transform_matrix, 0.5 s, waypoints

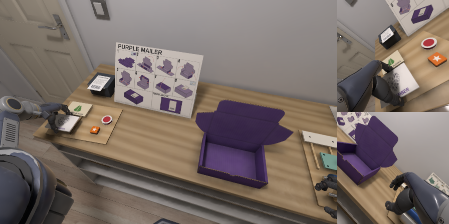R 338 -376 139, 30 8 -95, 92 25 31, 39, tips 15 20 124, 24 74 126, 6 74 125, -10 41 67, -21 39 60. L 408 610 50, -1 0 -100, -100 -9 1, 83, tips 15 3 125, 23 -97 127, 6 -93 126, -10 -42 57, -22 -41 51. Base. Head 16 50. Camera 106 23 657, 62 18 -77, 28 -96 0
right matrix: -0.264 0.917 0.299 0.338 0.965 0.251 0.081 -0.376 -0.001 0.310 -0.951 0.139; gripper: 0.039; thumb: 0.015 0.020 0.124; index: 0.024 0.074 0.126; middle: 0.006 0.074 0.125; ring: -0.010 0.041 0.067; little: -0.021 0.039 0.060
left matrix: 0.094 -0.996 -0.009 0.408 -0.996 -0.094 -0.004 0.610 0.003 0.009 -1.000 0.050; gripper: 0.083; thumb: 0.015 0.003 0.125; index: 0.023 -0.097 0.127; middle: 0.006 -0.093 0.126; ring: -0.010 -0.042 0.057; little: -0.022 -0.041 0.051
base: 0.000 0.000 0.000
head: 0.279 0.871

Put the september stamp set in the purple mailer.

right matrix: -0.264 0.917 0.300 0.338 0.965 0.251 0.082 -0.376 0.000 0.311 -0.951 0.138; little: -0.021 0.039 0.059
left matrix: 0.094 -0.996 -0.010 0.408 -0.996 -0.094 -0.006 0.610 0.005 0.010 -1.000 0.063; gripper: 0.068; thumb: 0.014 -0.004 0.127; middle: 0.006 -0.086 0.125; ring: -0.011 -0.042 0.056; little: -0.021 -0.042 0.051
